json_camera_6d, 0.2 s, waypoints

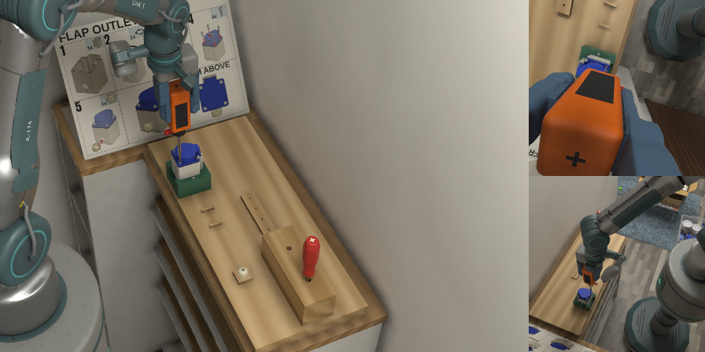R -192 -126 1763, -4 67 74, -90 30 -32, 41. Base. Camera 1503, 4 -67 -74
{"arm": {"position": [-0.192, -0.126, 1.763], "rotation": [0.434, 0.677, -0.594, -0.900, 0.299, -0.317], "gripper": 0.041}, "base": [0.000, 0.000, 0.000]}

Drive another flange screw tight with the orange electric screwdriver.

{"arm": {"position": [-0.190, -0.127, 1.761], "rotation": [0.478, 0.661, -0.579, -0.878, 0.331, -0.347], "gripper": 0.032}, "base": [0.000, 0.000, 0.000]}
